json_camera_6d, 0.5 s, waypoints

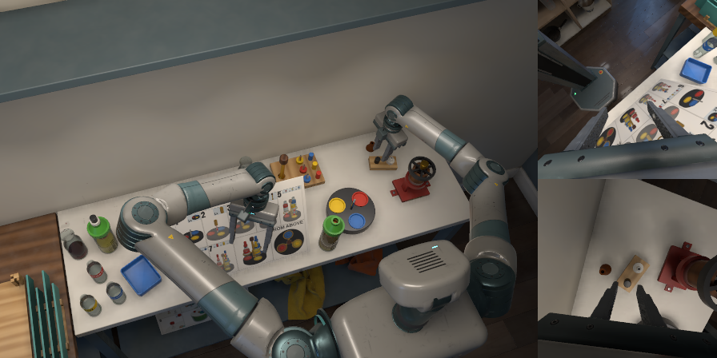R 401 -95 1903, -4 49 87, 47 78 -41, 42. L -58 187 1554, -12 72 68, -96 -25 9, 90. Base. Camera 1678, 4 -49 -87
{"right": {"position": [0.401, -0.095, 1.903], "rotation": [0.883, -0.391, 0.261, 0.468, 0.781, -0.414], "gripper": 0.042}, "left": {"position": [-0.058, 0.187, 1.554], "rotation": [-0.236, 0.642, -0.729, -0.964, -0.250, 0.092], "gripper": 0.090}, "base": [0.000, 0.000, 0.000]}

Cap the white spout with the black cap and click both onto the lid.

{"right": {"position": [0.399, -0.088, 1.918], "rotation": [0.882, -0.391, 0.261, 0.468, 0.781, -0.414], "gripper": 0.042}, "left": {"position": [-0.058, 0.187, 1.554], "rotation": [-0.236, 0.642, -0.729, -0.964, -0.250, 0.092], "gripper": 0.090}, "base": [0.000, 0.000, 0.000]}
